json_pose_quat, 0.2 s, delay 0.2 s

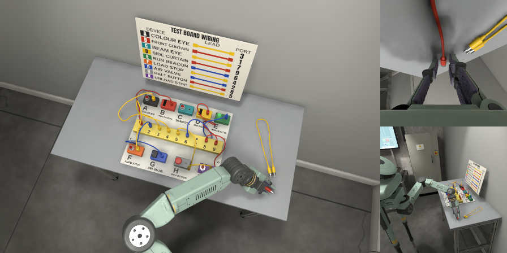R 697 -24 885, 13 -62 -78, 93 -20 31, 24. Base. Camera 437 179 2020, 31 15 -94, 42 -91 -1
{"arm": {"position": [0.697, -0.024, 0.885], "rotation": [0.304, 0.762, 0.555, -0.137], "gripper": 0.024}, "base": [0.000, 0.000, 0.000]}

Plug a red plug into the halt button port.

{"arm": {"position": [0.698, -0.024, 0.883], "rotation": [0.305, 0.763, 0.553, -0.134], "gripper": 0.009}}
